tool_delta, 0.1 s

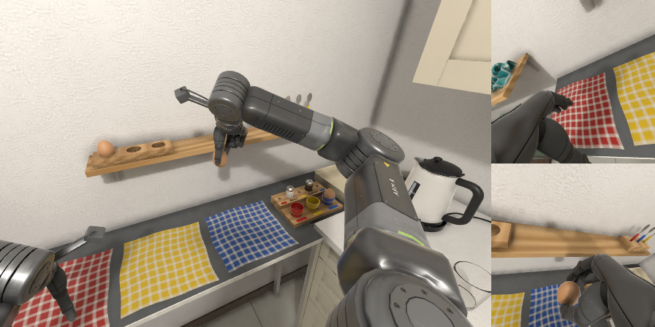R -68 286 542, -21 98 4, 17 -1 99, 36, tips 15 19 124, 24 70 126, 7 69 125, -10 42 58, -21 41 53. L -382 467 263, 0 100 0, 75 0 -66, 96, tips 15 12 123, 21 -106 124, 4 -106 125, -13 -107 122, -28 -104 102. Base. Head -49 30. Camera 602, 0 50 87, 100 0 0

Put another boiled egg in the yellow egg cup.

R458522512500500500485t501508499i499497499m500496499r500500500l501500500 L500500500500500500500
